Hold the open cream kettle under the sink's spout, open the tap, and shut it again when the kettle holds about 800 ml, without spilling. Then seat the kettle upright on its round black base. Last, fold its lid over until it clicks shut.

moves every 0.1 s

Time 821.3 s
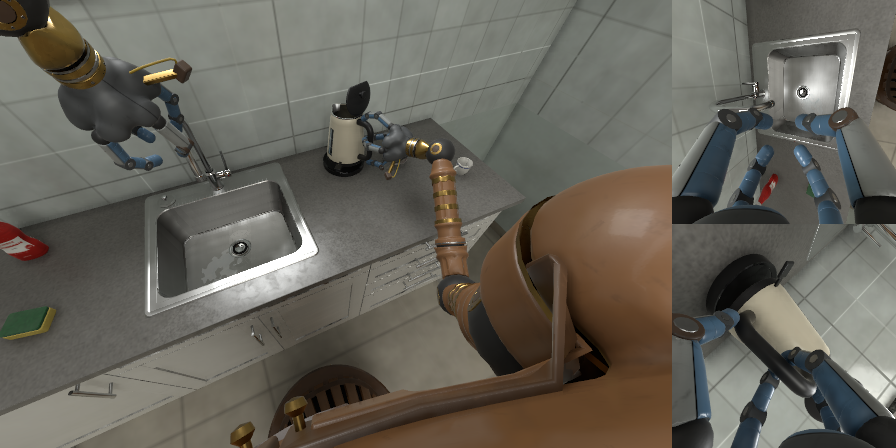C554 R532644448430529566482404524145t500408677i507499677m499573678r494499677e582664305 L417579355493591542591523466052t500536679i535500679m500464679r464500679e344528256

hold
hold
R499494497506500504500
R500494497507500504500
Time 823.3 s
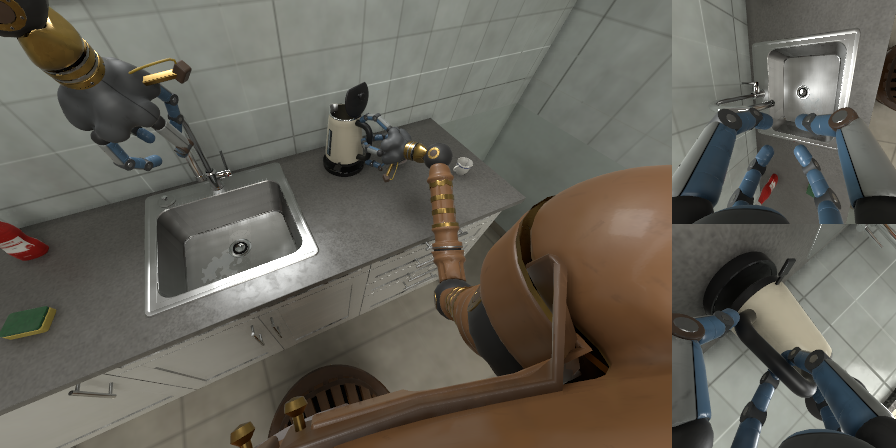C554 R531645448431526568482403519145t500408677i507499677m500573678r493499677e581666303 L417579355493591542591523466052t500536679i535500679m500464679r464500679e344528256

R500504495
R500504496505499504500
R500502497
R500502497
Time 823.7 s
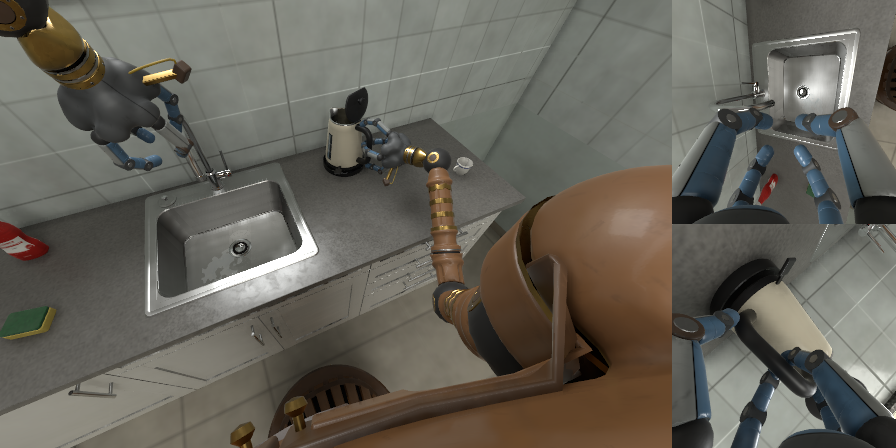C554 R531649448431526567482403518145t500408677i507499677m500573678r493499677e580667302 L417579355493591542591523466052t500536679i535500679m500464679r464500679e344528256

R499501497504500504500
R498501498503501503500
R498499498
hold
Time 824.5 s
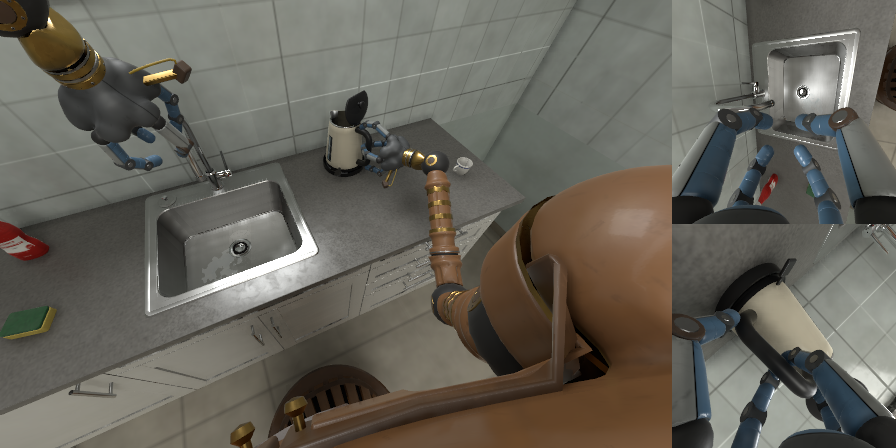C553 R531651448431526568482403518145t500409677i507499677m500574678r494499677e579667302 L417579355493591542591523466052t500536679i535500679m500464679r464500679e344528256

Rt500498500i501500500m500500501r499500500
Rt500498500i501499500m500500501r499500500
Rt500498500i501500499m500501500r499500499
Rt500498500i502500499m500501500r498500499
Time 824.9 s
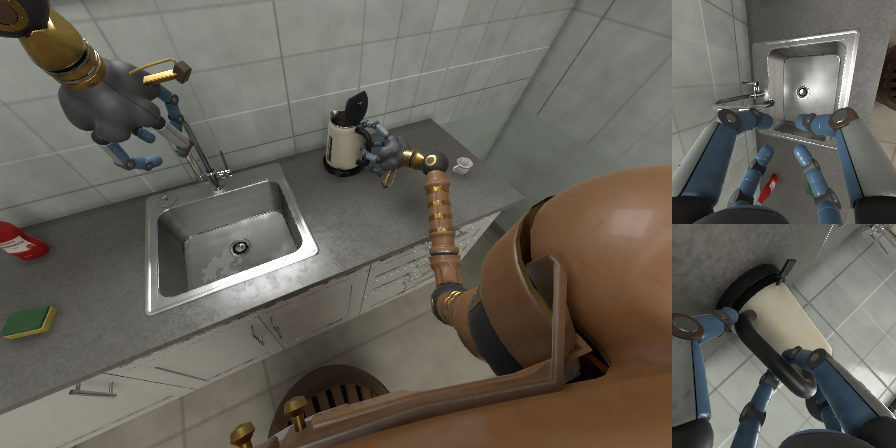C553 R531651448431526568481404519151t500405677i509499678m500576679r491499678e579667302 L417579355493591542591523466052t500536679i535500679m500464679r464500679e344528257

Rt500497501i513500500m500507500r487500500
Rt500495501i525501500m500514500r472501499
R500499499t500494501i533501501m500519500r466501501
Rt500488501i537501502m500518500r463501502
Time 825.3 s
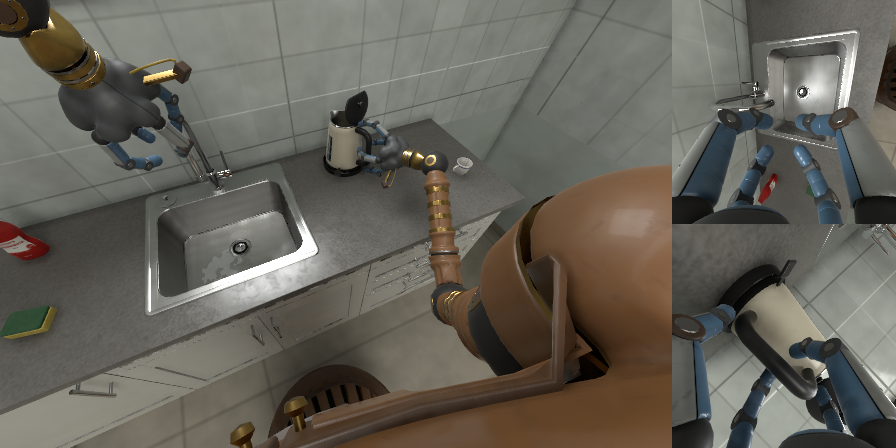C553 R530651448431526568481404519169t500400678i529500678m500589679r469500677e579667302 L417579355493591542591523466052t500536679i535500679m500464679r464500679e344528257

Rt500493502i538500502m500516500r463500502
Rt500495502i539500501m500515500r463500501
Rt500496500i539500500r462500500
Ri538500499r462500499
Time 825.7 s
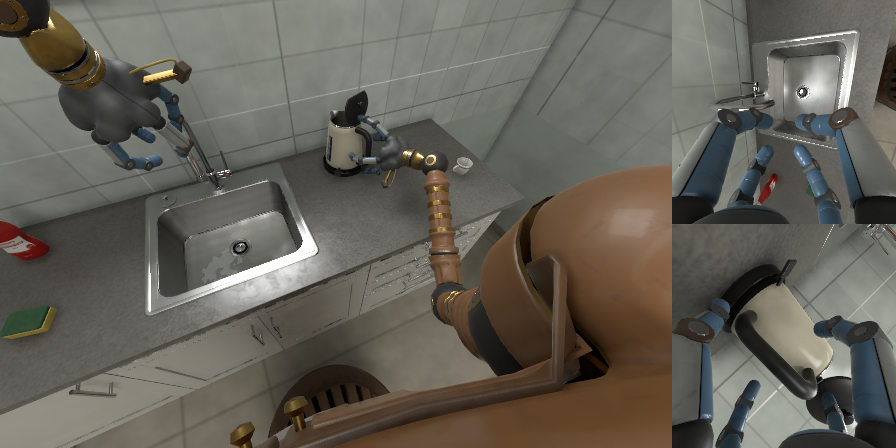C553 R530651448431527568481404519195t500391680i575500680m500609679r425500680e579667302 L417579355493591542591523466052t500536679i535500679m500464679r464500679e344528257

Ri535500499r468500500
Rr477500499
hold
Rt500501500
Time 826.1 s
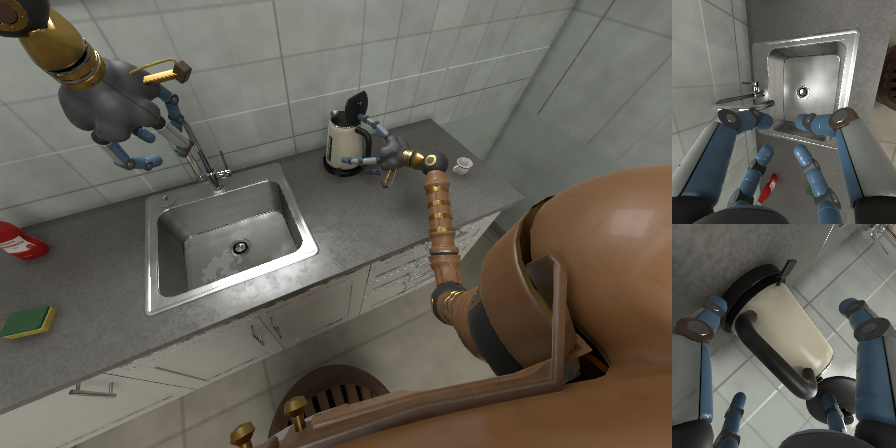C553 R530651448431526568481404519195t500388679i610500679m500610679r391500679e579667302 L417579355493591542591523466052t500536679i535500679m500464679r464500679e344528257

Rt500502500
hold
R501498497499500499500
R505495493497500497500
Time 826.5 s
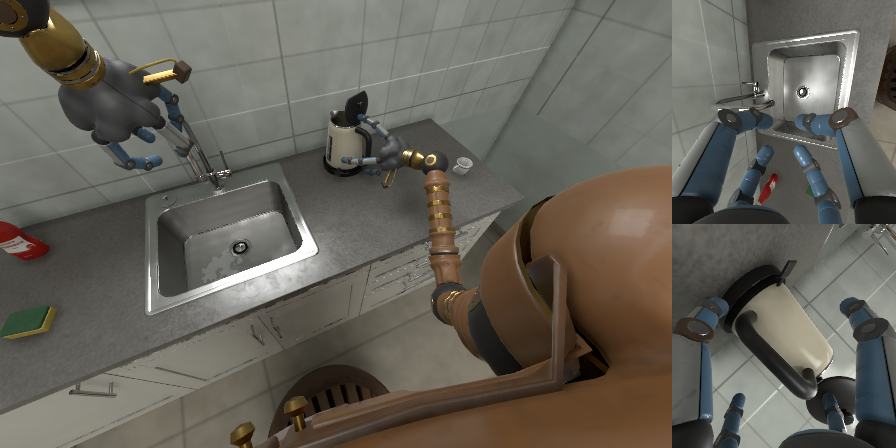C553 R531651448432527568481404519195t500390679i610500679m500610679r390500679e579667302 L417579355493591542591523466052t500536679i535500679m500464679r464500679e344528257

R509491489495501494500
R512486486492501491500e514492507
R511481487490501489500e520487516
R508475491488501488500
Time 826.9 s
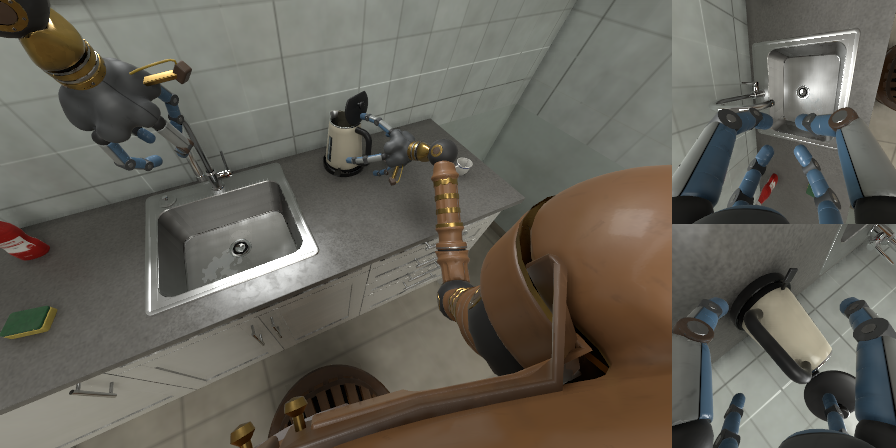C553 R535647443437542565470409530195t500390679i610500679m500610679r390500679e584665305 L417579355493591542591523466052t500536679i535500679m500464679r464500679e344528257

R502473496487500487500
R496472502487499487500
R490474508487499487500
R486477512486500487500
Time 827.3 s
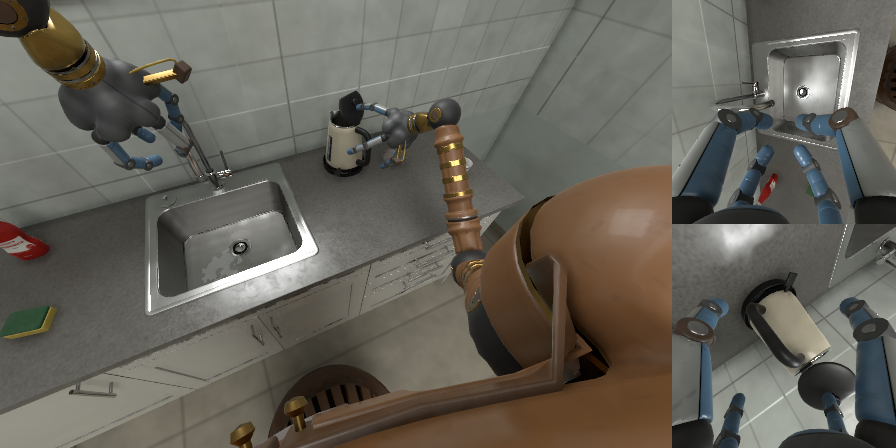C553 R535637443447565554454424547195t500390679i610500679m500609679r390500679e593651322 L417579355493591542591523466052t500536679i535500679m500464679r464500679e344528257

R484481514487500487500
R484486514489500488500
R485492512491500490500
R489498508494500493500
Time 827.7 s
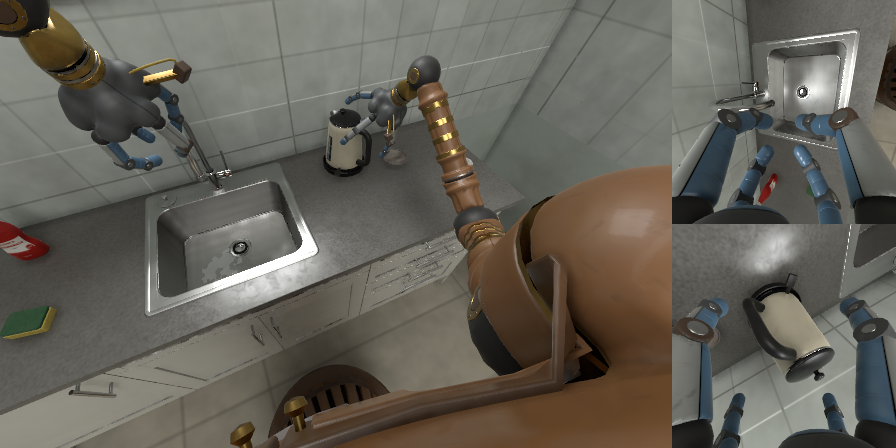C553 R529632449460582541443443559195t500390679i610500679m500609679r390500679e593632342 L417579355493591542591523466052t500536679i535500679m500464679r464500679e344528257

R494504504497500496500
R497509501
R499511500500500500500e499501499
R499511499
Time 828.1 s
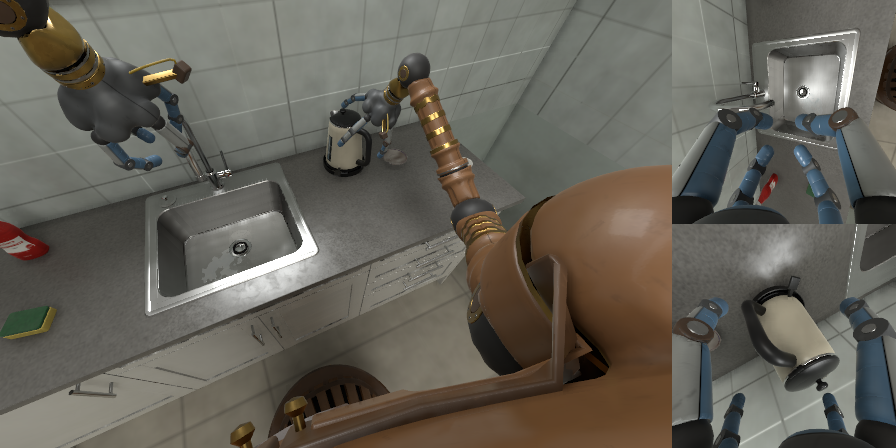C553 R527636451463585538441447561195t500390679i610500679m500609679r390500679e592631344 L417579355493591542591523466052t500536679i535500679m500464679r464500679e344528257

R500508499
hold
hold
hold
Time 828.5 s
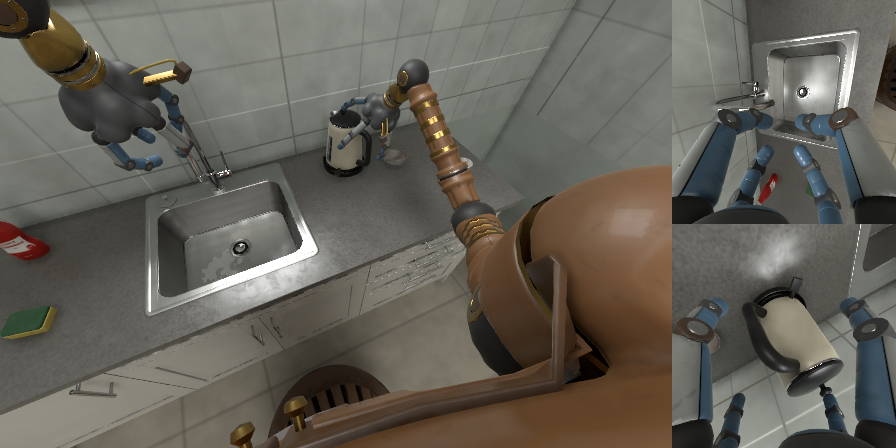C553 R527639451463584539441446560195t500390679i610500679m500611679r390500679e592632343 L417579355493591542591523466052t500536679i535500679m500464679r464500679e344528257

hold
R501492497m500498501
R503483495
R506472492m500499500
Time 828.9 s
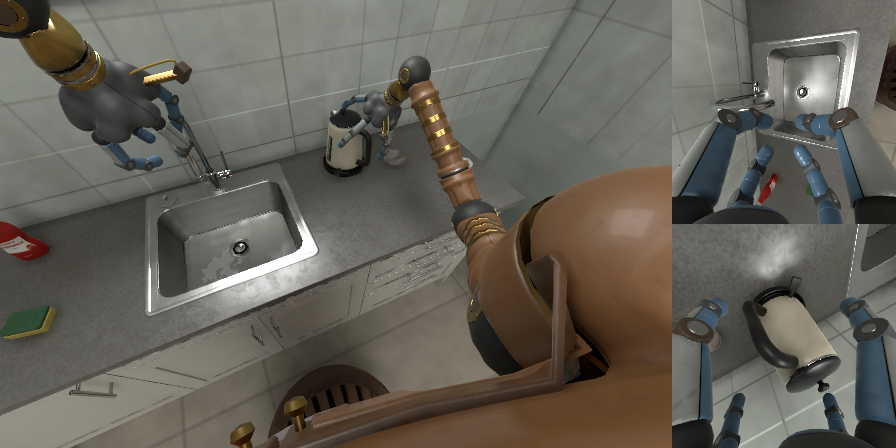C553 R528635450463584539441446561195t500390679i610500679m500610679r390500679e592631343 L417579355493591542591523466052t500536679i535500679m500464679r464500679e344528257

R511466487
R519465479
R524469473
R525473473e522491495
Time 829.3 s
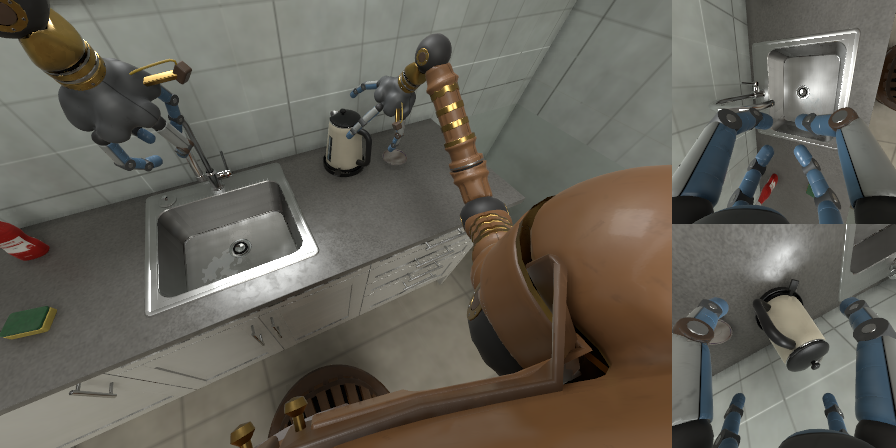C553 R534623444463584539441446561195t500390679i610500679m500609679r390500679e597628343 L417579355493591542591523466052t500536679i535500679m500464679r464500679e344528257

R522477476e530484495
R517482482e529481495
R511488488e523483496
R505493493499499500500e512489499
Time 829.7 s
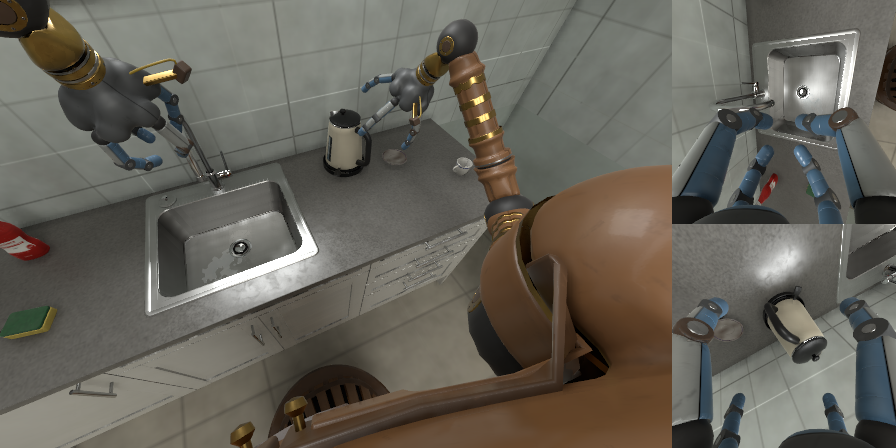C553 R543614435463584539441446561195t500390679i610500679m500609679r390500679e609622339 L417579355493591542591523466052t500536679i535500679m500464679r464500679e344528257

Re503495502
hold
hold
hold
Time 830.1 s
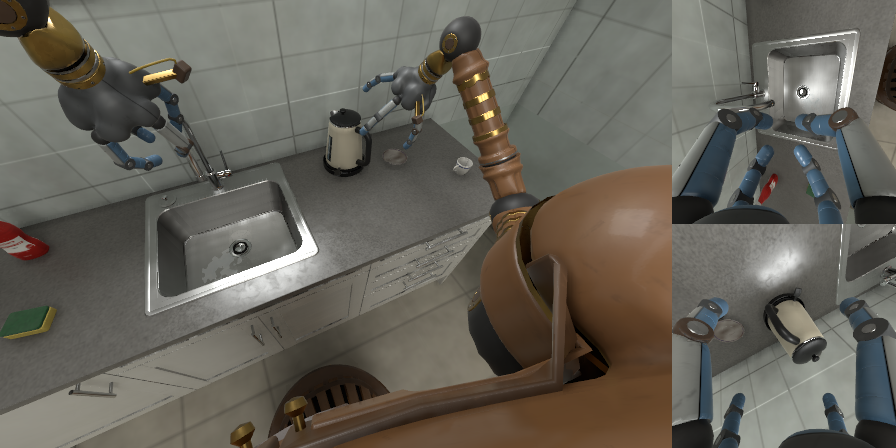C553 R544613434463585538441447561195t500390679i610500679m500609679r390500679e611620339 L417579355493591542591523466052t500536679i535500679m500464679r464500679e344528257

hold
R500499498
R500500499
R500500499
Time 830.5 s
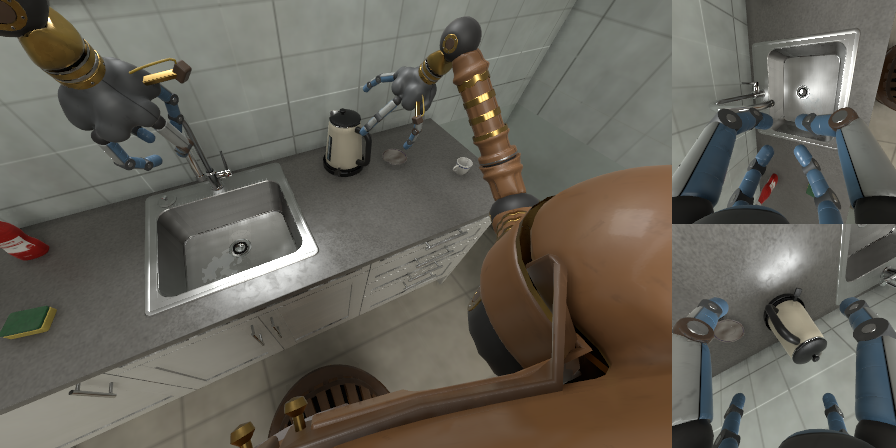C553 R544613434463585538441447561195t500390679i610500679m500609679r390500679e611621339 L417579355493591542591523466052t500536679i535500679m500464679r464500679e344528257

hold
hold
hold
hold
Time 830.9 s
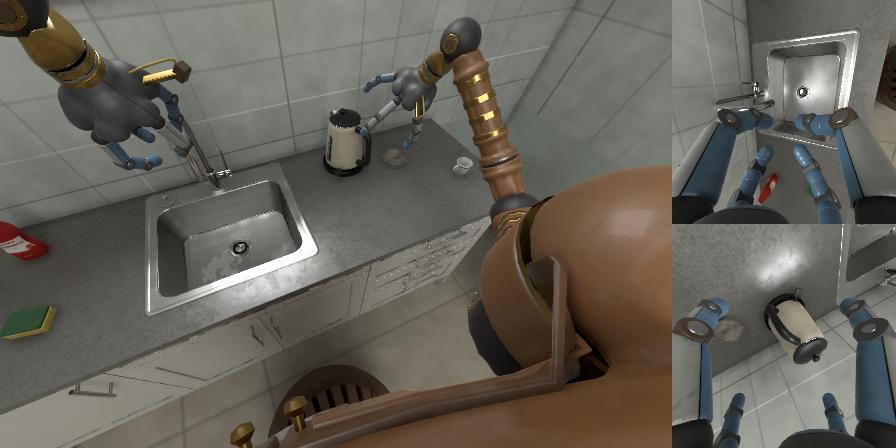C553 R544613434463585538441447561195t500390679i610500679m500609679r390500679e611621339 L417579355493591542591523466052t500536679i535500679m500464679r464500679e344528257

hold
hold
hold
hold
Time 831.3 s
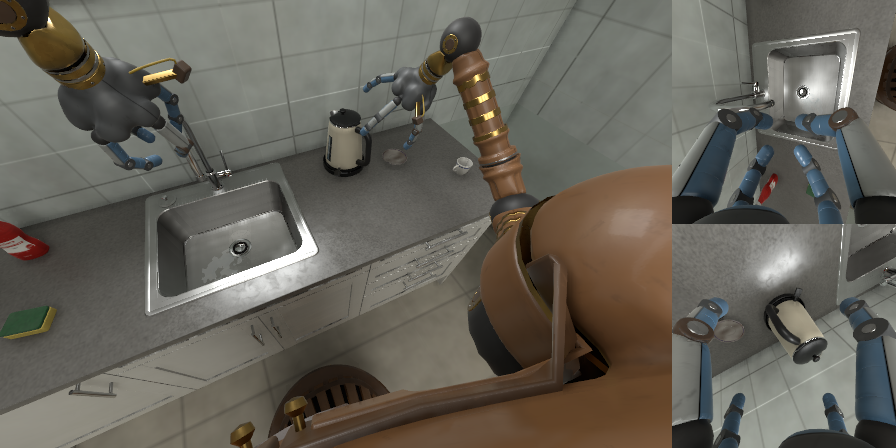C553 R544613434463585538441447561195t500390679i610500679m500609679r390500679e611621339 L417579355493591542591523466052t500536679i535500679m500464679r464500679e344528257

hold
hold
hold
hold
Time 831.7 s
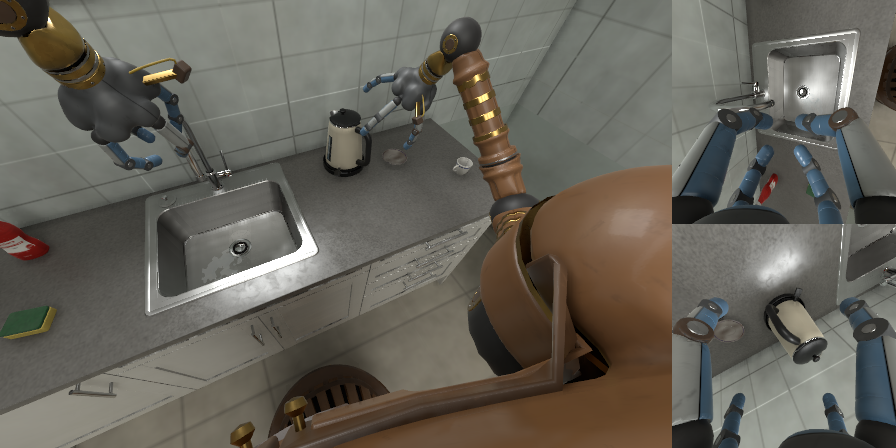C553 R544613434463585538441447561195t500390679i610500679m500609679r390500679e611621339 L417579355493591542591523466052t500536679i535500679m500464679r464500679e344528257

hold
hold
hold
hold
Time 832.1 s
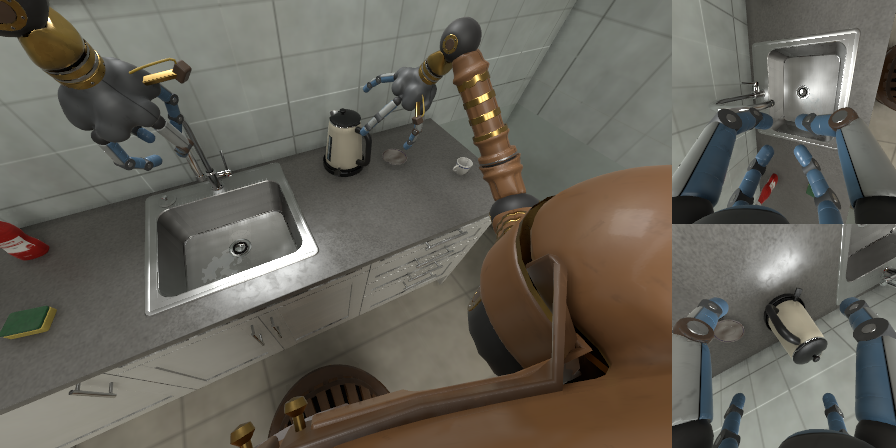C553 R544613434463585538441447561195t500390679i610500679m500609679r390500679e611621339 L417579355493591542591523466052t500536679i535500679m500464679r464500679e344528257

done
